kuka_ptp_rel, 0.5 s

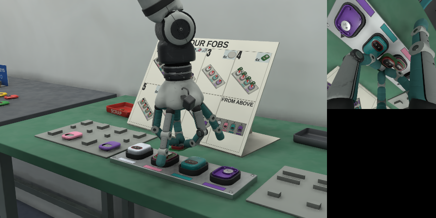R joints 55 47 101 -2 28 -119, 368 -452 856, 2 -6 -100, 41 91 -5, 14, tips 0 -15 133, 98 -32 141, 9 12 133, -8 12 133, -94 -31 143. Torso joints 755. Base. Camera -388 -700 1138, 90 35 -24, 36 -93 -1

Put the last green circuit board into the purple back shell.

PTP_REL {A1 7.22, A2 7.77, A3 -14.79, A4 1.07, A5 5.76, A6 -7.30}
GRIP(0.0)
